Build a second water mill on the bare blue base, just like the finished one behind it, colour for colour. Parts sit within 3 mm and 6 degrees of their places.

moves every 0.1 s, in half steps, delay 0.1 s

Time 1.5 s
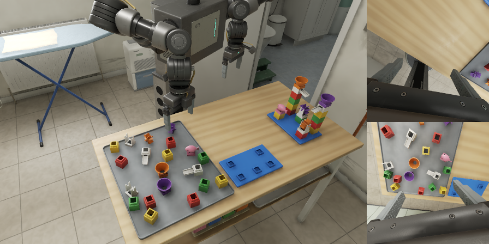C543 R502659427500600500567500575110e447572452 L564672530500600500433500426110e613577558

hold
R500496500 L500496500
R500486500e500486500 L500486500e500486500
R500472500e500472500 L500472500e500472500
R499458502e500460500 L500458500e500460500
R499448502e499454502 L499450502e500452504
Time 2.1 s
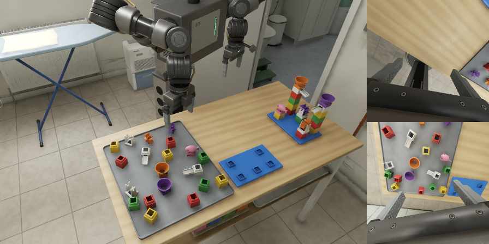C543 R502656427500600500567500575110e447570453 L564669530500600500433500426110e613574558

R502444501e500450504 L499444502e500448504
R502448501e501452503 L499450502e501452503
R500454500e500454500 L502454501e500456500
R500456500e500456500 L502456501e500456500
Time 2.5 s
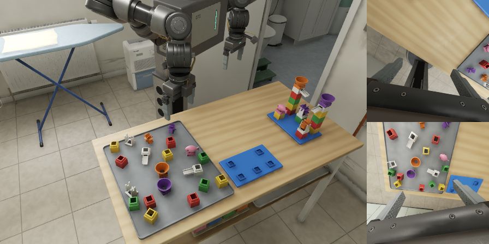C543 R502646427500600500567500575110e447560453 L564659530500600500433500426110e613564559

R500460500e500456500 L500458500e501458498
R499458502e500456500 L500458500e499458497
R499454502e500454500 L500456500e500454500
R500452500e500454500 L500454500e500452500
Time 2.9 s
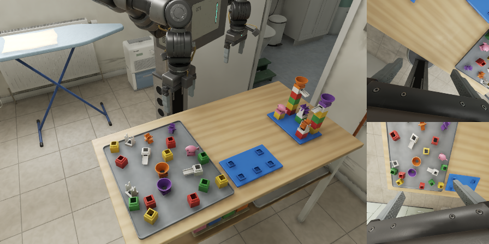C543 R502638427500600500567500575110e447551453 L564650530500600500433500426110e613556559

R500454500e501454498 L499454502e500454500
R500456500e501456498 L499454502e500454500
R502456501e500456500 L500454500e500454500
R502458501e501456498 L500458500e501458498
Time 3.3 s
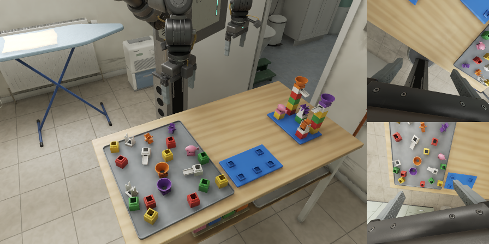C543 R502628427500600500567500575110e447542453 L564641530500600500433500426110e613547559

R499466502e500460496 L500468500e501464494
R500480500e500474496 L500482500e501476494
R500494500 L500494500
hold
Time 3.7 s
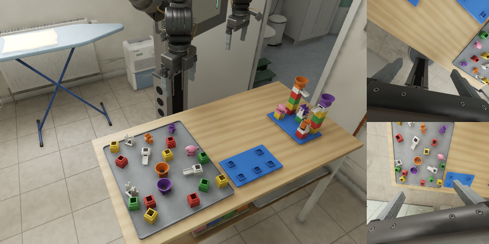C543 R502622427500600500567500575110e447535453 L564635530500600500433500426110e613539558

hold
hold
hold
B501500501
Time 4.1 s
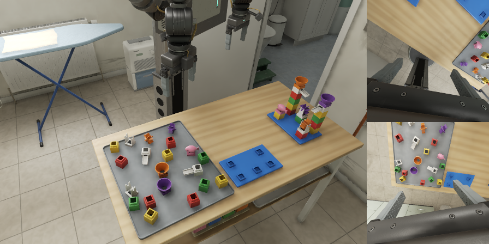C543 R502622427500600500567500575110e447535452 L564635530500600500433500426110e613539558

B505500511
B514500528
R507500499 L507500499 B522501545
L514502498 B526501552
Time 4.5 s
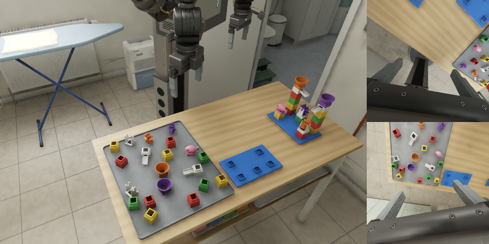C543 R511622425501600500563500578110e454535449 L568634531501600500437500422110e616539560

R517502497 B524501547
B517501534
R491496505 B507500516
R477494507 L480494506
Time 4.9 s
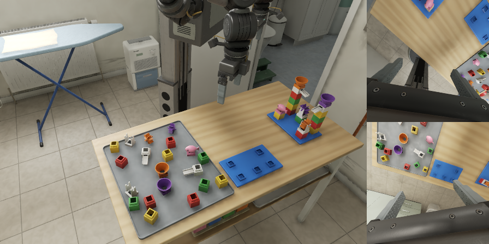C543 R542623420499600500553500585110e482535437 L585635533499600500447500415110e626539570

hold
hold
hold
R517502497
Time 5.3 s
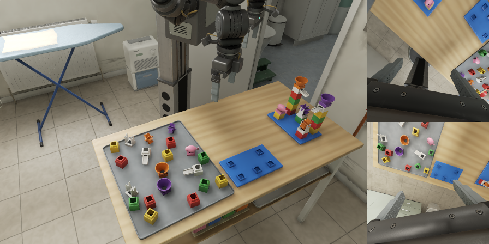C543 R537621422501600500553500585110e481535437 L580634534501600500447500415110e626539570

hold
hold
hold
hold
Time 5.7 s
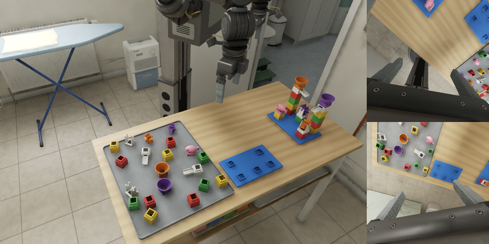C543 R541622421500600500552500585110e482535437 L583635533500600500447500415110e626539570

hold
hold
R504500497
R497500492501502498500
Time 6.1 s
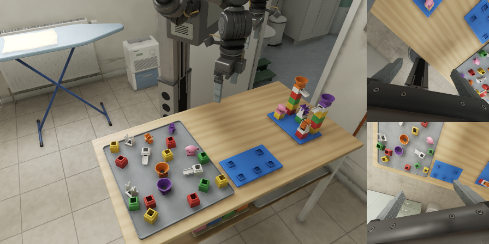C543 R540622421500600500552500585110e481535437 L582634533500600500447500415110e626539570

R486500482500506496500
R475502468501508494500e474510499
R468506456502510492500e466512501
R464510447503514490500e458518500
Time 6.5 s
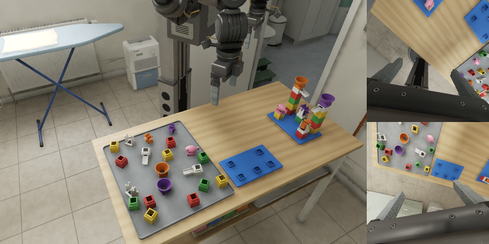C543 R537622417503600501556498583110e478536436 L582634534500600500447500415110e626539570

R456516439502516487500e450528498
R446522432502518487500e444534497
R432532429502518487500e442542496
R420542426502518486500e440550495
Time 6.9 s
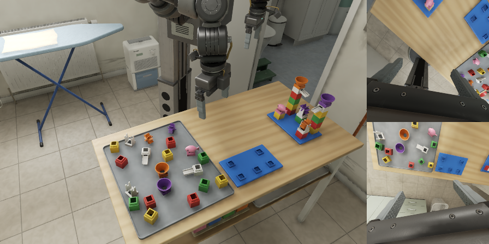C543 R527626404512599502564491576110e469541436 L583635533500600500447500415110e626539570

R415556428502518486500e440560495
R411570431503518488500
R408584438504518491500
R406598446503514493500
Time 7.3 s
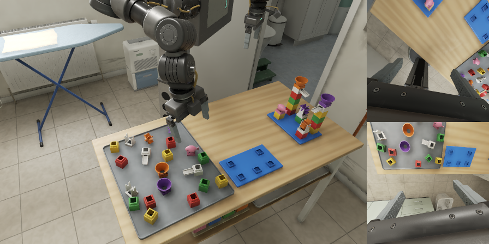C543 R510637390521598503572483567110e457553435 L582634533500600500447500415110e626539570

R408612456503512493500e465586490
R413622464503508495500e471590491
R421628475503504499500e484596488
R430632484e497592488
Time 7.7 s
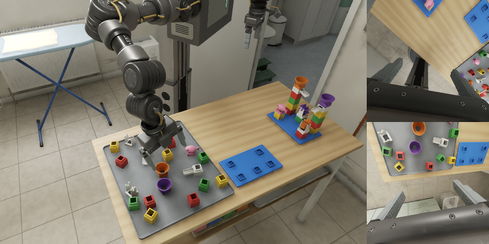C543 R493660381526596504575477562110e450569433 L582634533500600500447500415110e626539570

R441632489502496505500e506588483
R450626494501492507500e520584485
R459618498500488509500
R468604498497484512500e529570485
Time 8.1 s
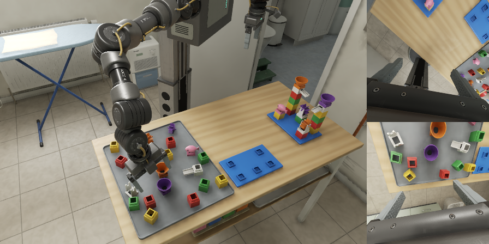C543 R481685379523597507574478564110e451587430 L582635533500600500447500415110e626539570

R474592494496482513500e538560485
R481576489496480513500e546550487
R486562482494478513500e547544485
R489550481493478514500e545536486
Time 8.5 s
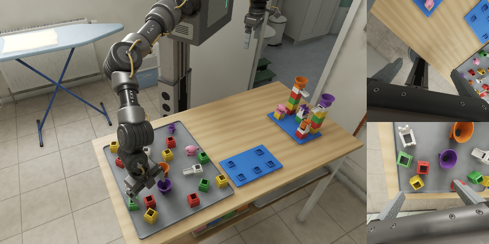C543 R476703378515599507566485573110e458600427 L582634533500600500447500415110e626539570

R493538477493480514500e545528489
R497526474491480514500e543522490
R497514474492482512500e537516491
R500508478493484510500e530512492
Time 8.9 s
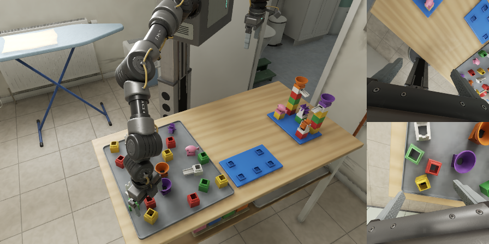C543 R475710373505600503556494583110e468606425 L583634533500600500447500415110e626539570

R502506481494488508500e523508493
R501502485495492506500
R500500491498494504500
R500498496
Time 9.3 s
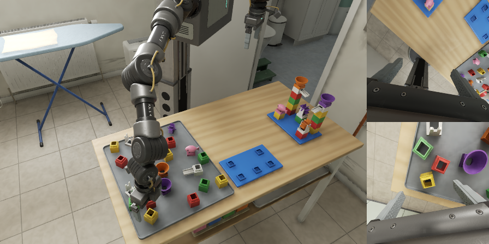C543 R475711369500600500550500587110e473608424 L582634533500600500447500415110e626539570

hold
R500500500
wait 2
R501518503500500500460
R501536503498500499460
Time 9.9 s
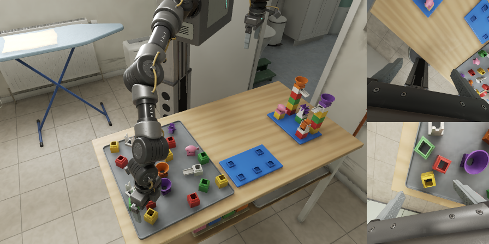C543 R475711369500600500549500587110e474609423 L582634533500600500447500415110e626539570

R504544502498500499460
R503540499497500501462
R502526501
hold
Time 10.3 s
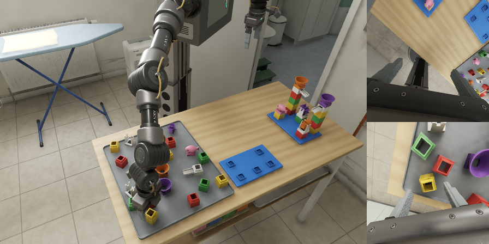C543 R476719369500600500549500587063e477615424 L582634533500600500447500415110e626539570

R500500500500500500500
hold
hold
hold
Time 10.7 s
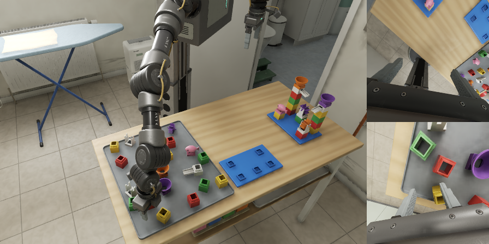C543 R476720369500600500549500587053e479616424 L582634534500600500447500415110e626539570

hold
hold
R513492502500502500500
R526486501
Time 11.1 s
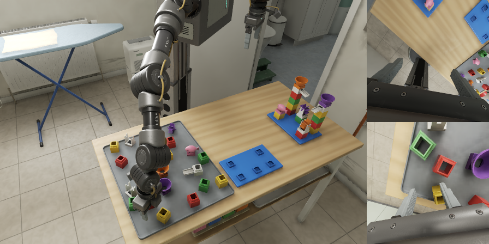C543 R476720369500600500549500587053e479616424 L582634533500600500447500415110e626539570

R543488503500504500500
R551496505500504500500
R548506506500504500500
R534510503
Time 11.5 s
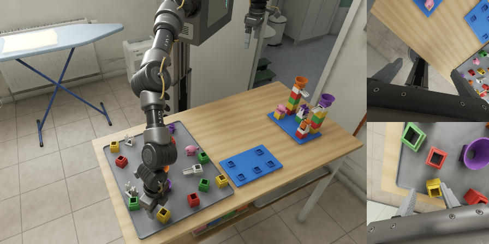C543 R483718370500600499551500586053e480614423 L582634534500600500447500415110e626539570

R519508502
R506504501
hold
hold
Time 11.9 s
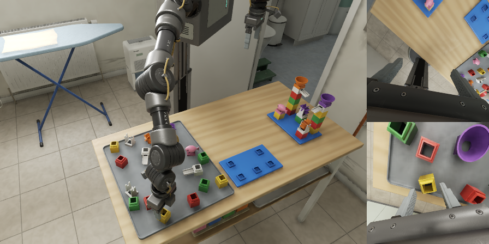C543 R488720370500600500552501586053e482616423 L583634533500600500447500415110e626539570

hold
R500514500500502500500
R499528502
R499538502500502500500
